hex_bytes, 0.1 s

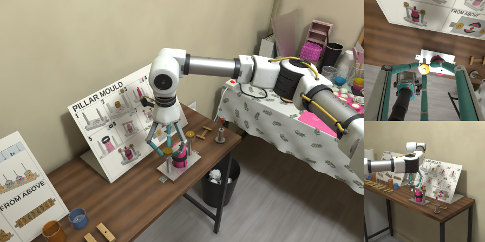R -45 672 628, 0 100 0, 88 0 48, 36, tips 0 -24 199, 21 12 199, -21 12 200. Base. Camera 798, 0 65 76, 100 0 0

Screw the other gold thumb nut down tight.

8008008007FE801536CC2800800800800800800800800800800800800
